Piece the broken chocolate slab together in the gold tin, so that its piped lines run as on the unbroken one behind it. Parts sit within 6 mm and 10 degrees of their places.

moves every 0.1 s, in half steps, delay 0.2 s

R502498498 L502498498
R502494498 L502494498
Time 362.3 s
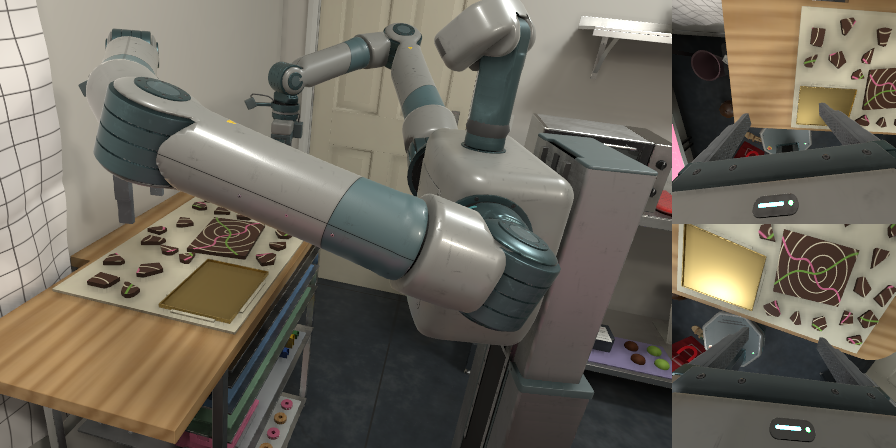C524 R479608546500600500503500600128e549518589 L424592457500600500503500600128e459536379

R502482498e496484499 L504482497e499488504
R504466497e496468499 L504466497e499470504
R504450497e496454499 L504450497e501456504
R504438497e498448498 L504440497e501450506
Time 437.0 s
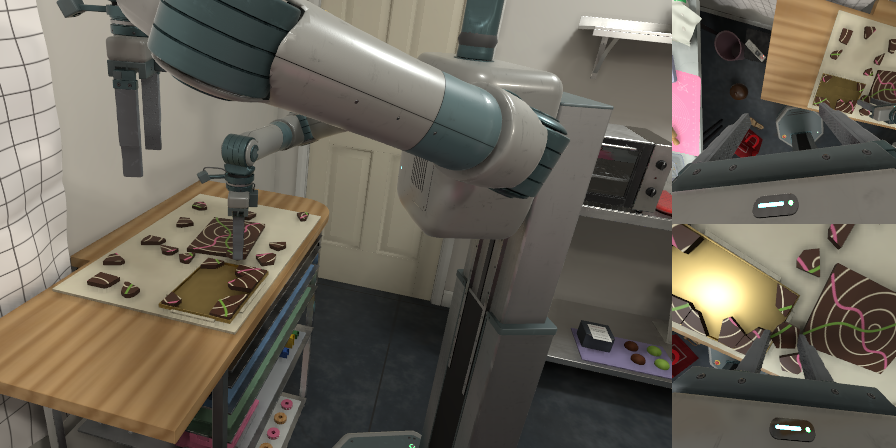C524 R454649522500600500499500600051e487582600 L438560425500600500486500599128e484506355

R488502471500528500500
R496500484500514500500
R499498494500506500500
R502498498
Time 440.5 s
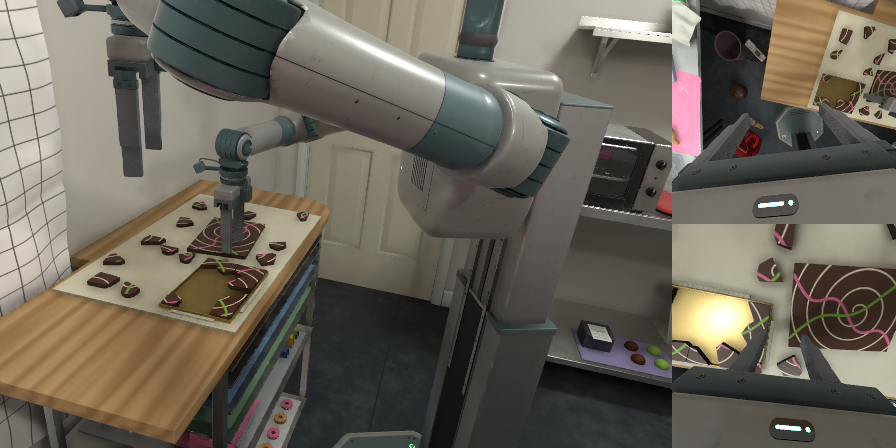C524 R450647540500600499517500598063e496575612 L438559425500600500486500599128e484506355

R497498654500488502500
R497500654500488502500
R497504654500488502500
R498506650502488500500
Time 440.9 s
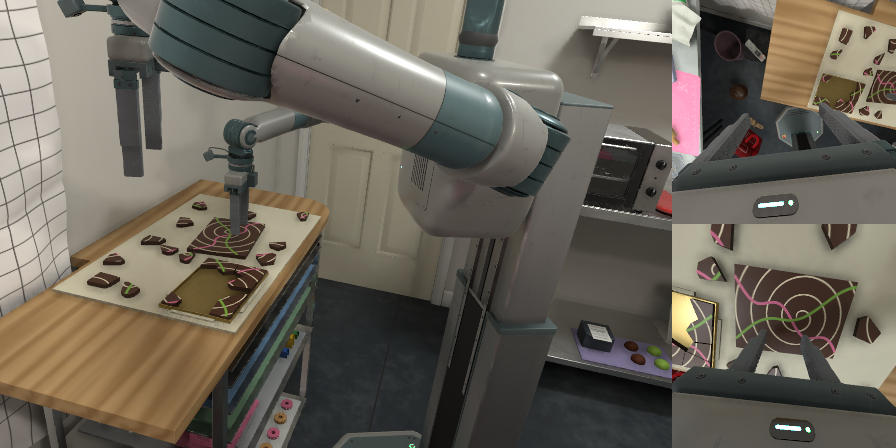C524 R449648572500600499509501600063e511562625 L438560425500600500486500599128e484506355

R497506640502488500500
R499506623502490500500
R499506599502492502500
R500504575500494502500
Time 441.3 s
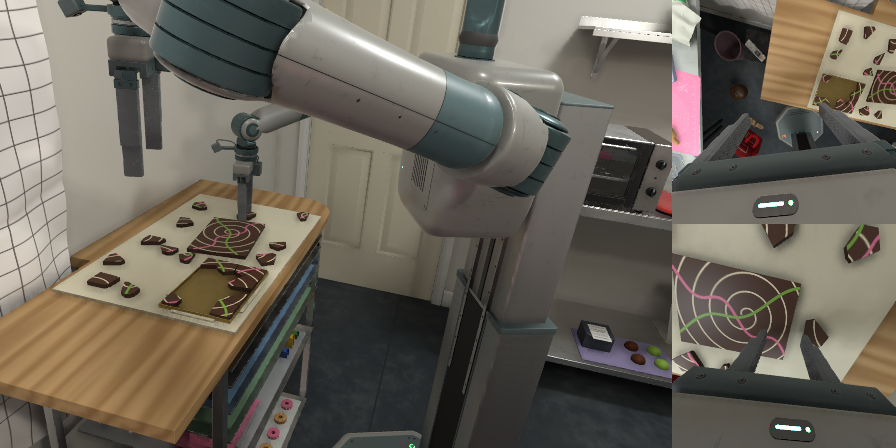C524 R449649594500600500502500600063e521553630 L438560425500600500486500599128e484506355

R499500551
R502500528502498500500
R502498512502498500500
hold
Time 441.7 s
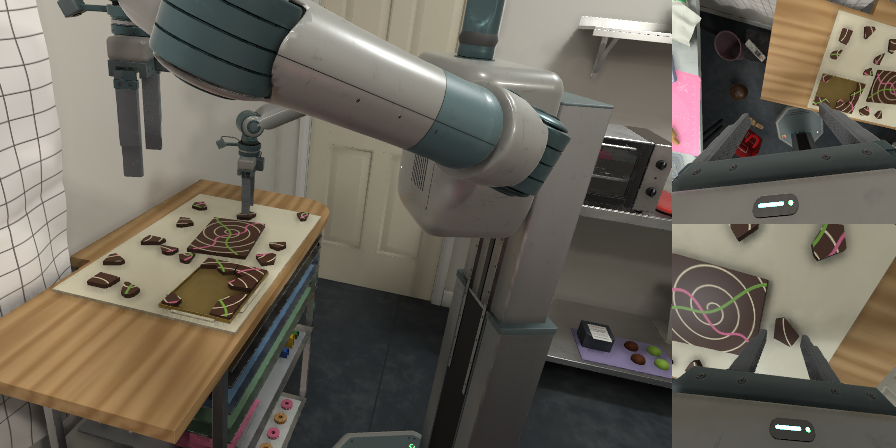C524 R448650606500600499500501600063e523550631 L438560425500600500486500599128e484506355

hold
R502498498
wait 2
R502506498
R502514498
R504520497
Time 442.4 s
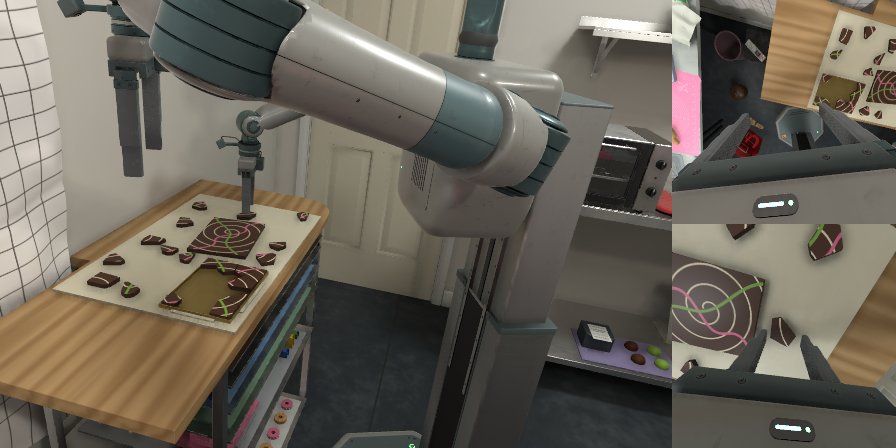C524 R448651606500600500499500600063e523551631 L438560425500600500486500599128e484506355

R504520497
R502516498
R502510498
hold
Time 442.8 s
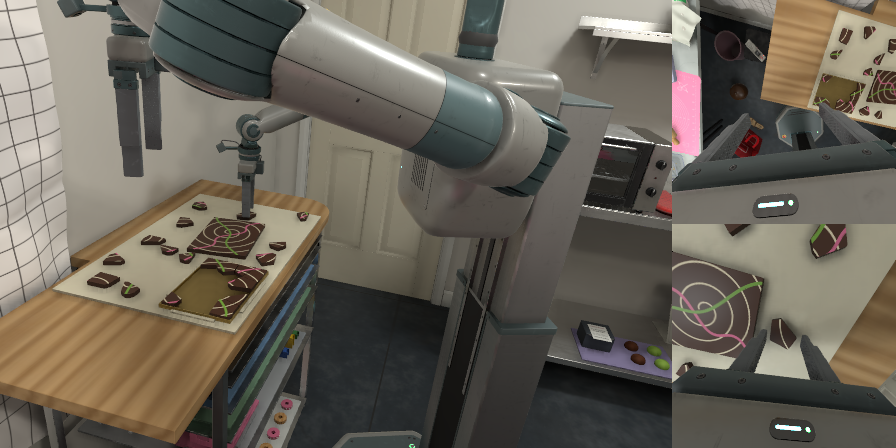C524 R448655606500600500499500600063e522553630 L438560425500600500486500599128e484506355

hold
hold
R502496500500500500484
hold
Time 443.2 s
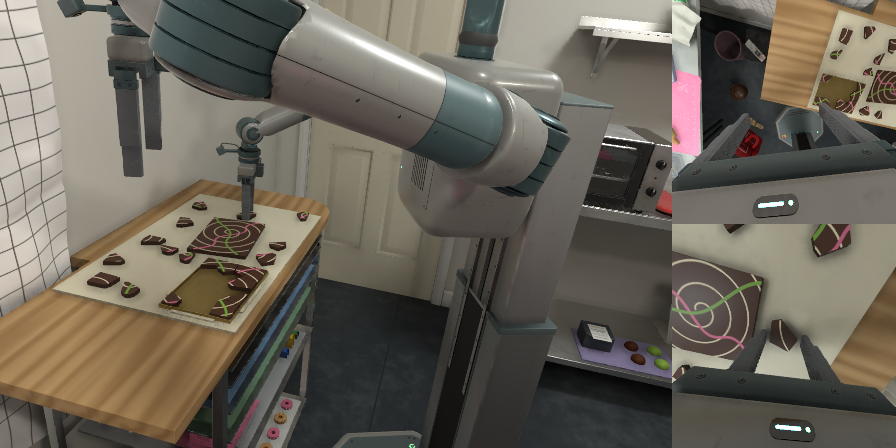C524 R448656606500600500499500600063e522553630 L438560425500600500486500599128e484506355

hold
hold
R502496498500500500496
R502490498
R502480498
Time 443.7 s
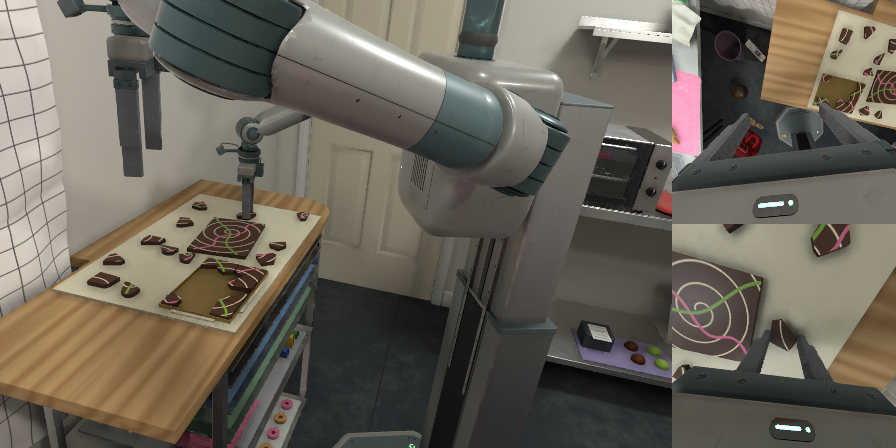C524 R448655606500600500499500600050e522553630 L438560425500600500486500599128e484506355

R502468498500498502500
R501460492500494502500
R500460474500476500500
R497466448500452500500
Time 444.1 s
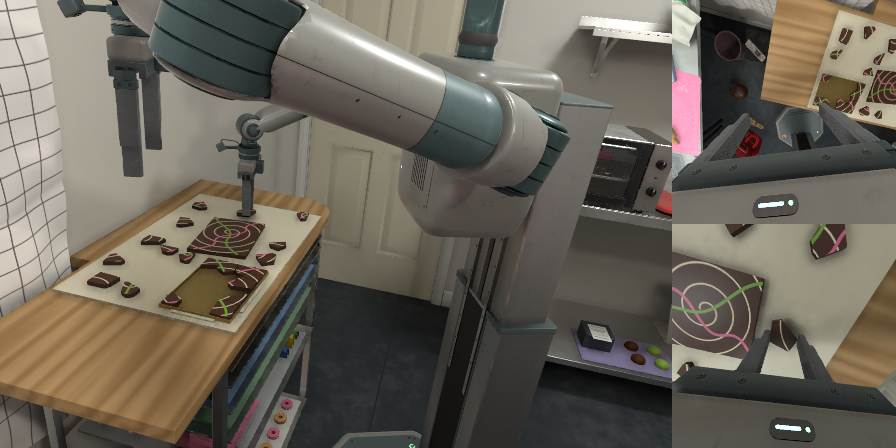C524 R448651606500600500498500600050e523551631 L438560425500600500486500599128e484506355

R493478418500422500500
R490488394500398500500
R489494378500384500500e444542473
R489498374500380500500
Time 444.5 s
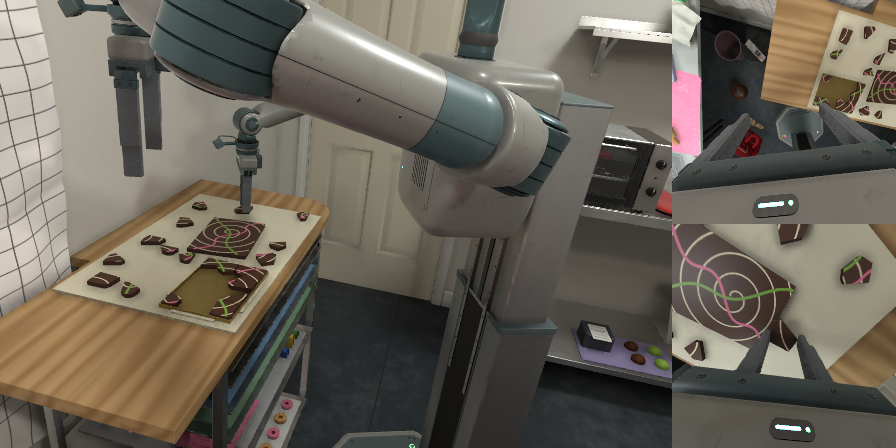C524 R447647593500600500456500590050e520554629 L438560425500600500486500599128e484506355

R489498374500378500500
R489498374500378500500
R489498374500378500500
R487498373500378500500
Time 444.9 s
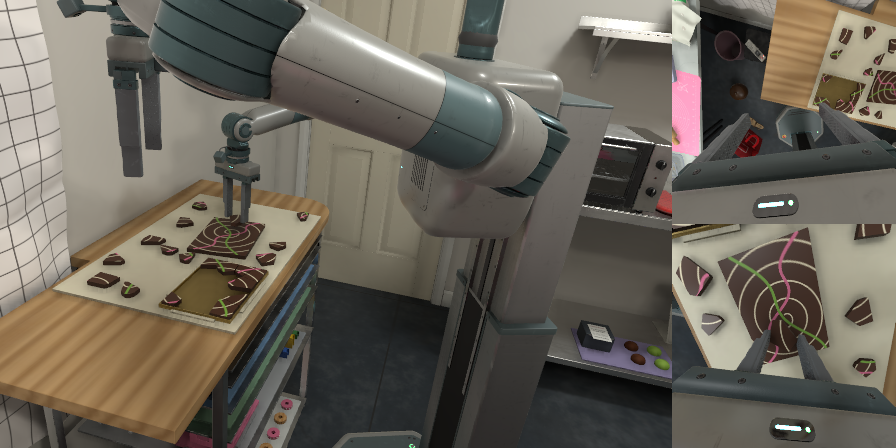C524 R444647568500600500403500525050e509562623 L438560425500600500486500599128e484506355

R487500373500378500500
R487502373500378500500e418538434
R489504374498378500500e420532430
R489504374498378502500e419528422
